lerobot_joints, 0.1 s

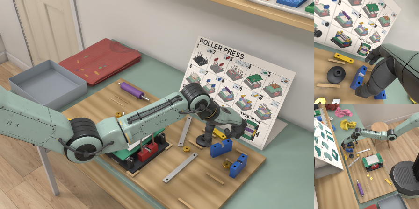R joints 10 37 65 2 -65 -3, 812 -109 94, 0 0 -100, 99 -13 0, 88, tips 19 3 149, 31 109 150, 8 110 150, -13 48 80. Torso joints 675. Base. Camera 174 -765 965, 40 67 -62, 84 -54 -4
{"j1.pos": 10.3, "j2.pos": 37.3, "j3.pos": 64.7, "j4.pos": 1.6, "j5.pos": -65.1, "j6.pos": -2.9, "grip.pos": 76, "thumb_x.pos": 19.1, "thumb_y.pos": 2.6, "thumb_z.pos": 148.5, "index_x.pos": 30.8, "index_y.pos": 109.4, "index_z.pos": 150.0, "middle_x.pos": 7.9, "middle_y.pos": 110.0, "middle_z.pos": 149.6, "ring_x.pos": -13.3, "ring_y.pos": 48.3, "ring_z.pos": 80.0, "t1.pos": 675.3, "forward.pos": 0.0, "left.pos": 0.0, "turn_left.pos": 0.0}

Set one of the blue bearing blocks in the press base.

{"j1.pos": 10.4, "j2.pos": 36.9, "j3.pos": 62.1, "j4.pos": 2.0, "j5.pos": -62.2, "j6.pos": -3.7, "grip.pos": 77, "thumb_x.pos": 19.1, "thumb_y.pos": 2.4, "thumb_z.pos": 148.5, "index_x.pos": 30.8, "index_y.pos": 109.3, "index_z.pos": 149.9, "middle_x.pos": 7.9, "middle_y.pos": 110.1, "middle_z.pos": 149.6, "ring_x.pos": -13.3, "ring_y.pos": 48.0, "ring_z.pos": 79.4, "t1.pos": 675.3, "forward.pos": 0.0, "left.pos": 0.0, "turn_left.pos": 0.0}
